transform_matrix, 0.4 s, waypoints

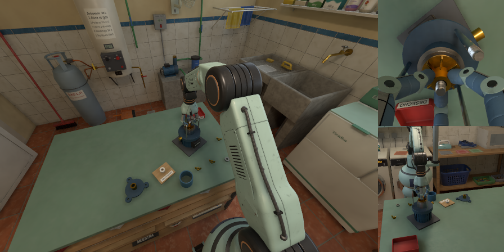R 597 -27 1003, 0 0 -100, 66 75 0, 18, tips 0 -17 147, 15 9 146, -14 8 147. Base. Camera 44 182 1573, 66 -25 -71, -35 -94 0
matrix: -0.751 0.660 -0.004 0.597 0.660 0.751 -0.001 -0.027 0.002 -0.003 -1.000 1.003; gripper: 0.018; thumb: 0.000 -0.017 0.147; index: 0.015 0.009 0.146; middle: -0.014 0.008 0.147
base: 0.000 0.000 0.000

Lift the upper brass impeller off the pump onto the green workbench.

matrix: -0.751 0.660 -0.003 0.597 0.660 0.751 -0.001 -0.027 0.002 -0.003 -1.000 1.049; gripper: 0.003; thumb: 0.000 -0.004 0.141; index: 0.003 0.001 0.139; middle: 0.000 0.000 0.139
